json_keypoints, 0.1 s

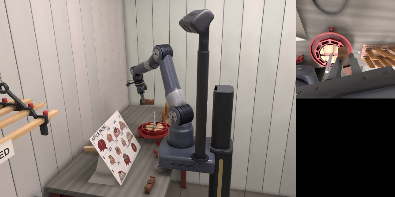R 374 -319 253, -17 -6 -98, 30 -95 1, 24. Base. Camera -123 1315 817, 26 -92 -31, -96 -26 -3
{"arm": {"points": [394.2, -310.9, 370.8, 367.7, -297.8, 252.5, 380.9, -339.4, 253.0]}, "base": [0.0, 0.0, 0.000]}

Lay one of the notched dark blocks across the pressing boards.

{"arm": {"points": [367.8, -267.9, 379.8, 342.5, -256.0, 262.0, 347.5, -287.4, 262.0]}}
